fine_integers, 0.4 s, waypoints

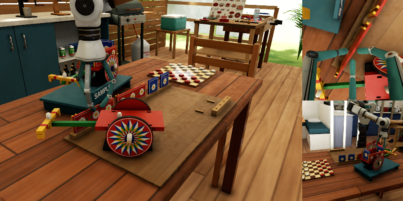R 633 -63 83, -1 0 -100, -100 -8 1, 26, tips 0 -19 199, 17 10 199, -16 9 199. Base. Camera 75 372 410, 56 -72 -41, -78 -62 2
63264,-6260,8310,23019,-21286,-46,2578,0,-1940,19933,1703,997,19910,-1621,940,19912,0,0,0

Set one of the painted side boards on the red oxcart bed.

63238,-6278,7212,23045,-21249,-32,2480,0,-1843,19931,1607,949,19908,-1528,888,19909,4,-2,2
